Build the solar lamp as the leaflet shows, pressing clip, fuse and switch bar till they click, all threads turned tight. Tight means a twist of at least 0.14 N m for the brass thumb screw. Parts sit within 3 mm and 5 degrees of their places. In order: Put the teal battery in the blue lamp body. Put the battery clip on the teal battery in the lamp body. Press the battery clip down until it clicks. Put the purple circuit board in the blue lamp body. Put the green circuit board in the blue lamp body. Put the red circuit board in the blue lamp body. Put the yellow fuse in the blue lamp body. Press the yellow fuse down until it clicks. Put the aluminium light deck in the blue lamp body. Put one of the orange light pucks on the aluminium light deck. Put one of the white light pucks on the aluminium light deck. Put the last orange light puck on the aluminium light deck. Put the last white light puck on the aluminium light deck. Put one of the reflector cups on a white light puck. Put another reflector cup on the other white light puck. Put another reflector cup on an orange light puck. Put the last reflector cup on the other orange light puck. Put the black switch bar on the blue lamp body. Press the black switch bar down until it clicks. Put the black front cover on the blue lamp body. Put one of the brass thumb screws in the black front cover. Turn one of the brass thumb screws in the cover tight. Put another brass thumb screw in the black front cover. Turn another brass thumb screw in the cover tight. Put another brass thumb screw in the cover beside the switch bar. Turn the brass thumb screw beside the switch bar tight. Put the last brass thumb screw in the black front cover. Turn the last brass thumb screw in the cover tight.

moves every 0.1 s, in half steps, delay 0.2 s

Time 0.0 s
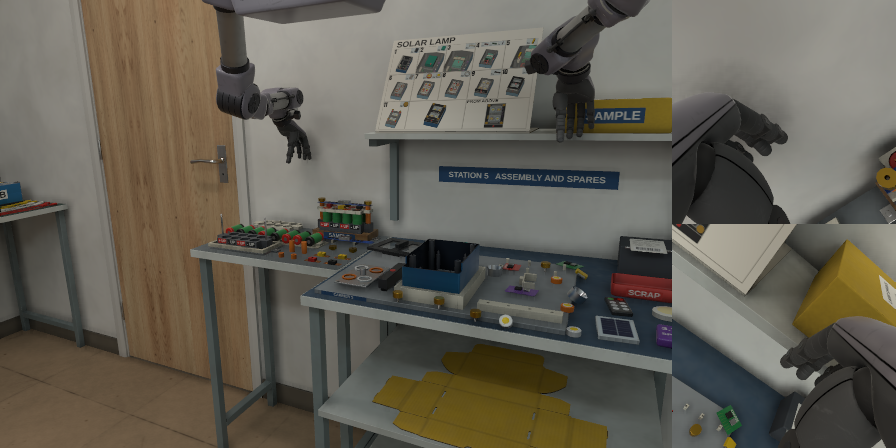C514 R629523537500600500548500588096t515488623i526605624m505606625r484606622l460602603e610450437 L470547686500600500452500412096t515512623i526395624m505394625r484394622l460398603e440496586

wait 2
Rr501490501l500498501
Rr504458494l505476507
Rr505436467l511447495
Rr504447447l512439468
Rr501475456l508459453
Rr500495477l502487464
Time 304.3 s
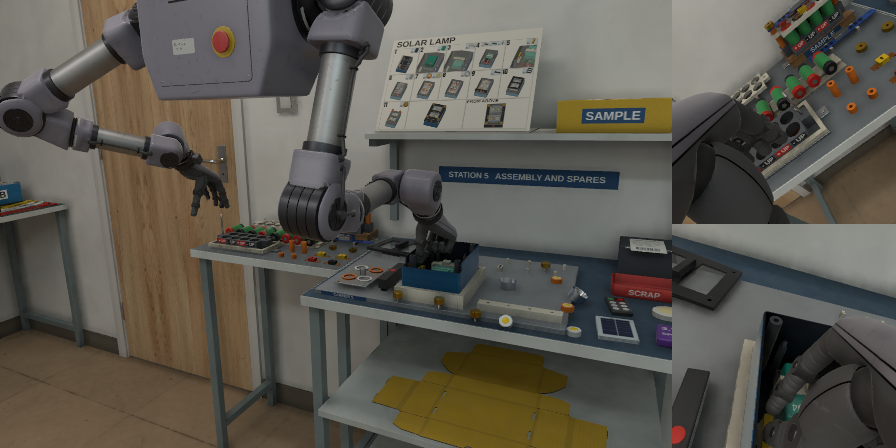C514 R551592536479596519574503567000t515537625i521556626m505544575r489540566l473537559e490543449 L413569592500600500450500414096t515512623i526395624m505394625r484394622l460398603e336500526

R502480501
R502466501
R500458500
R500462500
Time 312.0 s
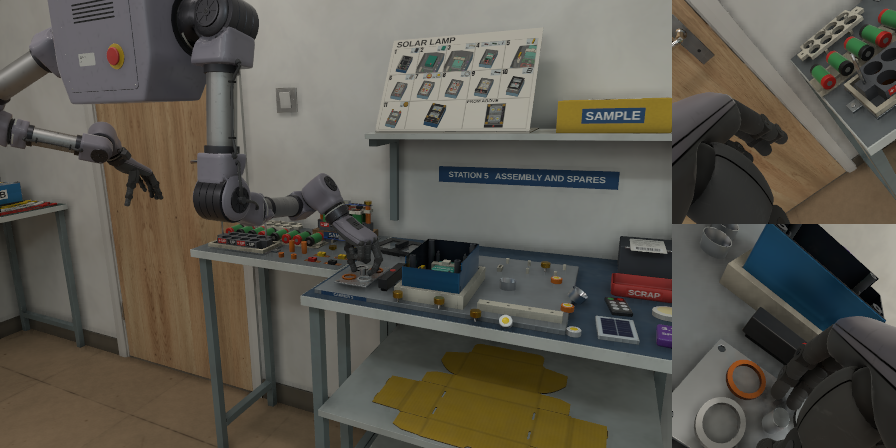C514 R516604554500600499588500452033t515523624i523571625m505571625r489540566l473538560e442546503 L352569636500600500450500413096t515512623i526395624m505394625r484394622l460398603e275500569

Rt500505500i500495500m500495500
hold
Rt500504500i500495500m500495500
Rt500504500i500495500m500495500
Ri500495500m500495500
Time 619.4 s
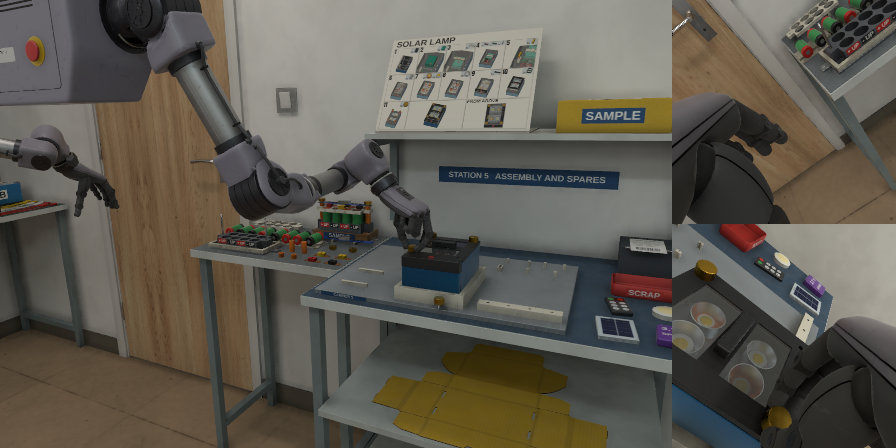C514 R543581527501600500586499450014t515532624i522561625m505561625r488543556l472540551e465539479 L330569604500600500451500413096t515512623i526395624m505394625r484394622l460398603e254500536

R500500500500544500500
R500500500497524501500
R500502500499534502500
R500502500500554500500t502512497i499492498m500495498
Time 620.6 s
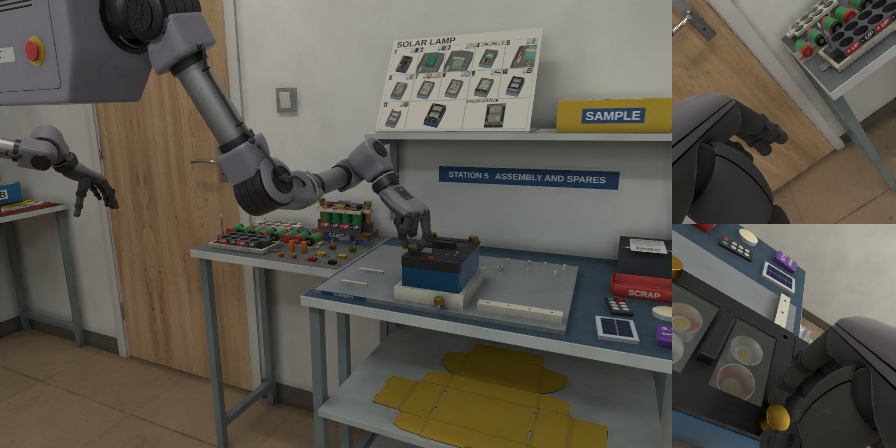C514 R543581527500600500587500451018t515530624i522564626m505562625r488543556l472540551e465539475 L330569604500600500451500413096t515512623i526395624m505394625r484394622l460398603e254499536

R499498497502388501500i500503499r500497507l500499504
R499498497502390501500r500498506l500499505
R500498500502388501500i500499500r500499504l500499504
R500500500504392502500l500499504
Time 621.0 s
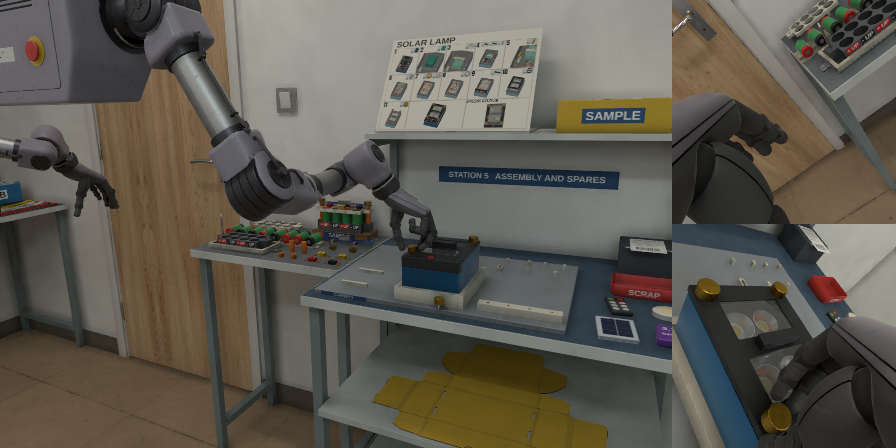C514 R542581526500600499596500527028t515526624i522569625m505568625r489541562l473539555e472529451 L330569604500600500451500413096t515512623i526395624m505394625r484394622l460398603e254499536

R503498499504398502500r500500502
R504498497502406501500r500500501
R504498497502410501500
R503500499502414501500
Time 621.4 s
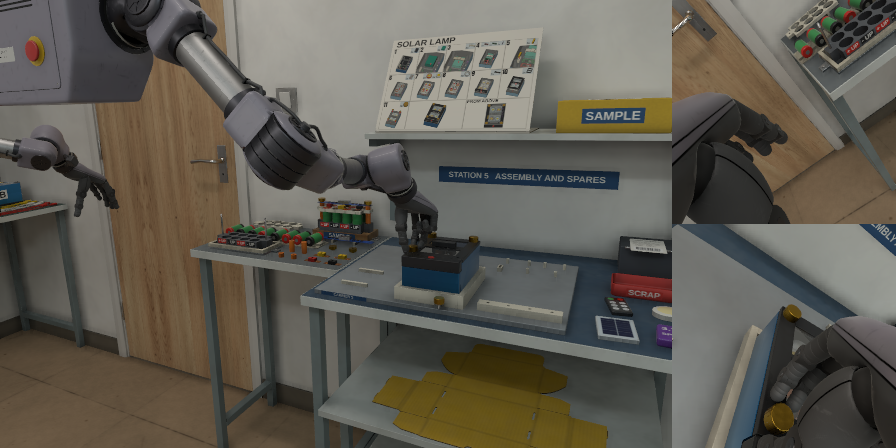C514 R542581526500600499552501585028t515526624i522568625m505568625r489540566l473538559e484513441 L330569604500600500451500413096t515512623i526395624m505394625r484394622l460398603e254499536

R503498499502412501500
R504498502499404502500
R504496502499396502500
R500496504501388503500
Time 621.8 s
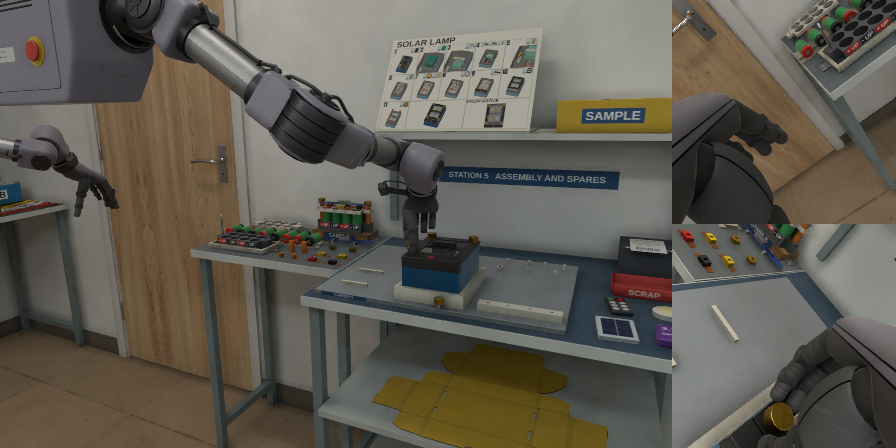C514 R543581526501600499493501600028t515526624i522568625m505568625r489540566l473538559e492511450 L330569604500600500451500413096t515512623i526395624m505394625r484394622l460398603e254500536

R501498503501390503500t500501500m500499500
R499500502499388502500t500505500i500497500m500496500
R498498504496396503500
R496496505496432503500i500496500m500496500
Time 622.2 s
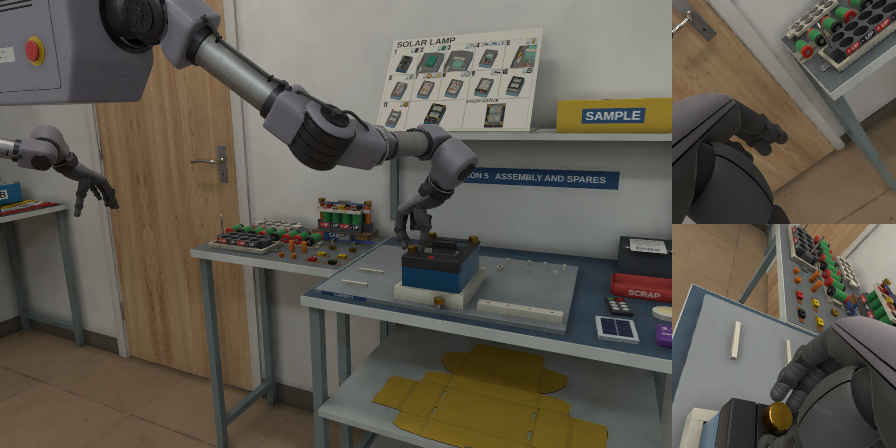C514 R543582526501600501426500567027t515526624i522568625m505568625r489540566l473538559e495515478 L330569604500600500451500413096t515512623i526395624m505394625r484394622l460398603e254500536

R496496503496480503500t500504500i500496500m500498500
R498500495497538501500t500504500i500496500m500501500
R500500496498582499500t500499500i500496500
R498500495500606500500t501503499i500499500m500498500
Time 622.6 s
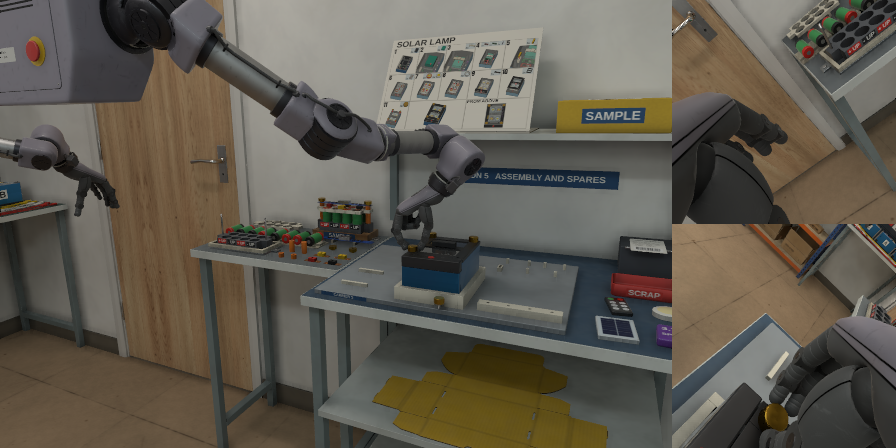C514 R543581526500600500407500536018t515530624i522564625m505564625r489540566l473538559e496514488 L330569604500600500451500413096t515512623i526395624m505394625r484394622l460398603e254500536

R496498498502610501500t501509497i500496498m500494498r500500498l500500498
R497498501502614501500t502516495i499493497m500491497r500500497
R499498502502612501500i499492497l500500497
R499498502504606502500m500491497r500500497
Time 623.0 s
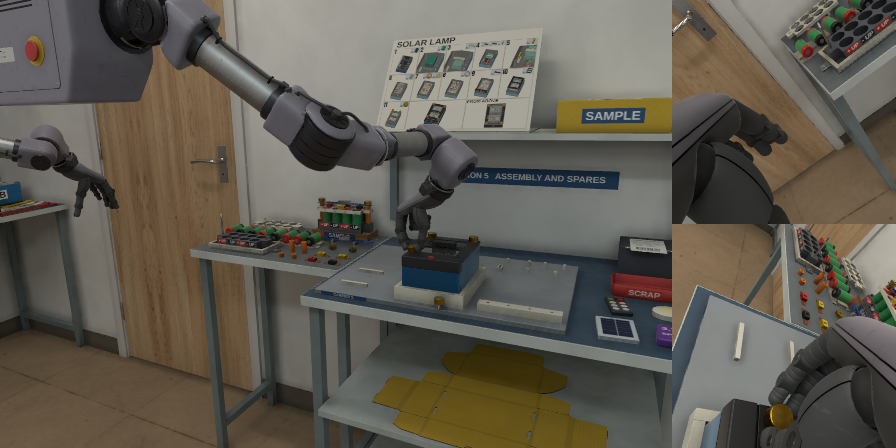C514 R543581526501600498454502589016t515533624i522563625m505564625r489540565l473538558e493513457 L330569604500600500451500413096t515512623i526395624m505394625r484394622l460398603e254499536

R499498502504596500500r500500497l500500498
R499498502503590499500l500500498
R499498502503590499500r500500497l500500498
R499498502503590499500
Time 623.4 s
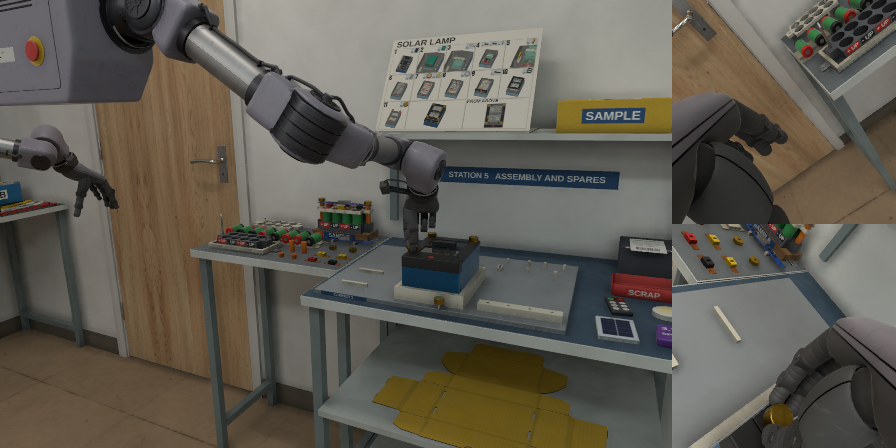C514 R542581526499600499523501597014t515534624i522563625m505563625r489540561l473538556e487511442 L330569604500600500451500413096t515512623i526395624m505394625r484394622l460398603e254500536

R501498503501596498500r500501497l500501498
R501498503499606497500
R501498503499610497500
R502498501499612497500r500501498l500501498
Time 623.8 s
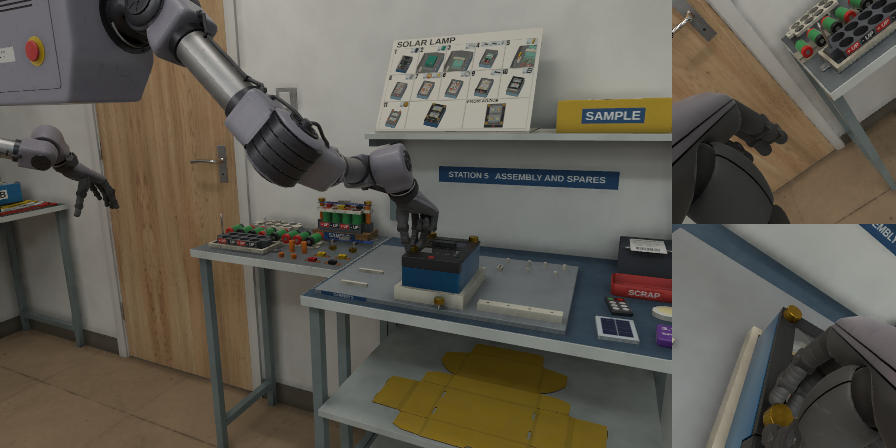C514 R542581526499600500578501563014t515534624i522563625m505563625r488541558l473539553e475524446 L330569604500600500451500413096t515512623i526395624m505394625r484394622l460398603e254500536

R502498501498610499500
R502498501498612499500
R502498501498610499500
R502498501497612501500t501510497i500495499m500494497r500501500
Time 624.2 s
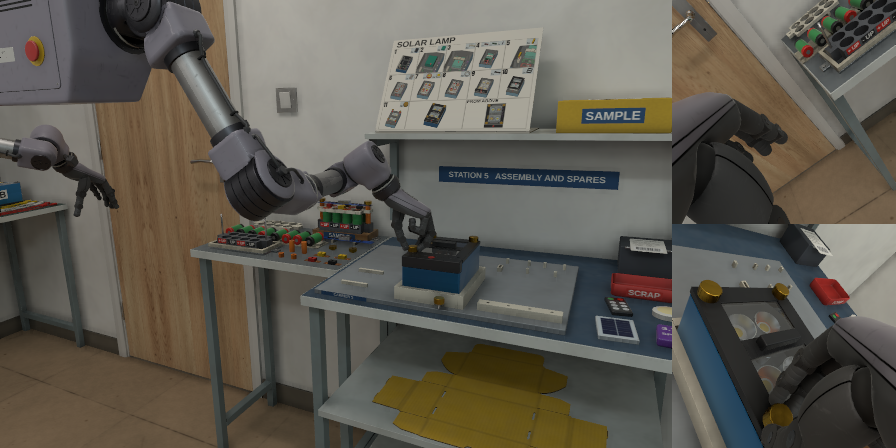C514 R542581527500600501599500490014t515534624i522563625m505563625r488542556l472540551e466537467 L330569604500600500451500413096t515512623i526395624m505394625r484394622l460398603e254500536

R502498501499612502500t500504499i500498500m500498499
R500496500497604501500t500499500i500501500m500501500r500499500
R498498499497568501500r500499500
R498498499497522501500i500501500m500501500
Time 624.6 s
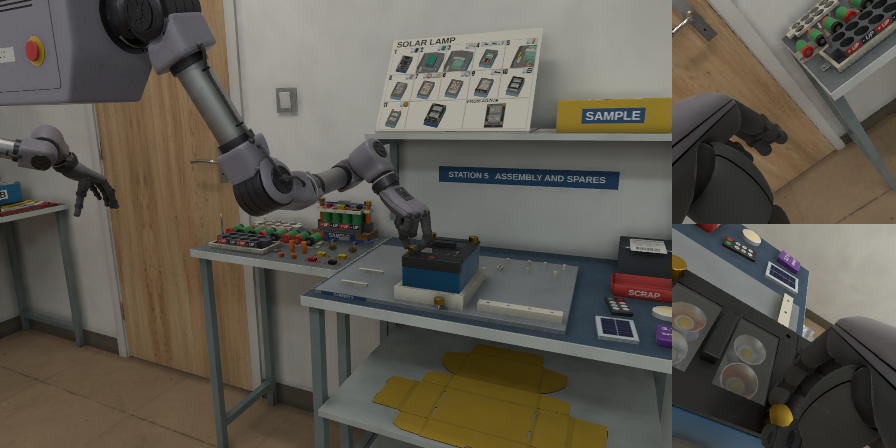C514 R543581527500600501563501423015t515533624i522563625m505564625r488543556l472540551e469537491 L330569604500600500451500413096t515512623i526395624m505394625r484394622l460398603e254500536

R498502499500462500500t500499500i500501500m500501500
R498502499500422500500t500497500i500503500m500503500
R496500498500434500500m500503500
Rr500500501l500500501
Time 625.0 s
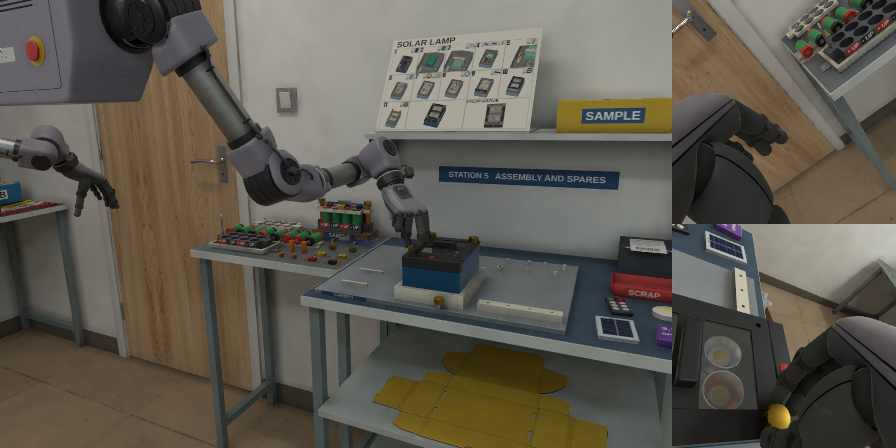C514 R543581527500600501561500421019t515532624i522566625m505566626r488542556l472540551e467538487 L330569604500600500451500413096t515512623i526395624m505394625r484394622l460398603e254500536

R503498504t500497500r500499505l500499504
R502500501500500500500r500498506l501498505
R501502498500492500500t500497500r500498506l501498506
R500502500500456500500r500500505
